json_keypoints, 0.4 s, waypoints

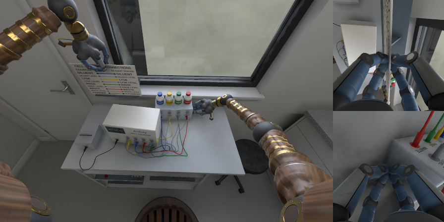R 849 -237 878, 23 69 -69, 49 54 69, 6, tips 0 -12 180, 11 1 179, 0 14 181, -12 0 180. L 742 342 1360, 27 -1 -96, 70 69 19, 2, tips 0 12 178, 10 0 178, 1 -10 178, -10 1 178. Base. Head 0 50. Camera 117 1 1756, 64 0 -77, 0 -100 0
{"right": {"points": [822.1, -319.0, 961.3, 842.9, -243.7, 869.2, 855.6, -229.8, 887.2], "thumb": [0.0, -12.0, 179.6], "index": [10.7, 1.1, 179.4], "middle": [-0.4, 13.6, 180.9], "ring": [-12.3, 0.0, 180.1]}, "left": {"points": [708.9, 343.2, 1475.4, 749.4, 349.7, 1362.1, 733.7, 334.2, 1357.8], "thumb": [0.0, 11.7, 177.5], "index": [10.2, -0.3, 177.7], "middle": [0.5, -10.3, 177.7], "ring": [-10.4, 0.8, 178.0]}, "base": [0.0, 0.0, 0.000], "head": [0.001, 0.874]}

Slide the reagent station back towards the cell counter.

{"right": {"points": [820.5, -299.8, 961.5, 842.7, -223.0, 871.4, 852.4, -212.2, 885.2], "thumb": [0.0, -10.0, 178.6], "index": [9.4, 0.8, 178.9], "middle": [0.7, 8.1, 178.1], "ring": [-9.3, 0.3, 179.2]}, "left": {"points": [707.7, 342.9, 1476.8, 748.2, 348.5, 1363.6, 734.3, 334.7, 1359.7], "thumb": [6.0, -11.3, 161.5], "index": [-30.8, 13.6, 139.7], "middle": [-9.4, 32.7, 135.7], "ring": [23.6, -18.3, 150.0]}, "base": [0.0, -0.1, -0.001]}
